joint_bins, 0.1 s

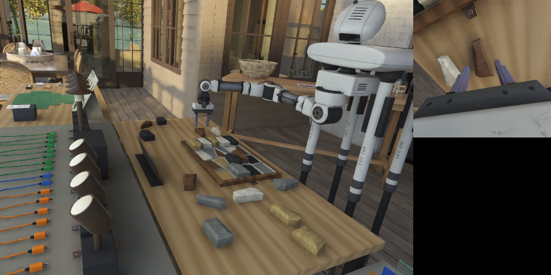R joints 88 93 -90 70 92 -91 -100, 620 -506 63, 0 -1 -100, 99 -15 1, 56. Torso joints 580. Base. Camera 1280 914 564, -41 -84 -35, -91 41 8

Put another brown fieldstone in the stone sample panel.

128 125 127 127 126 129 127 121 128 128 128 128
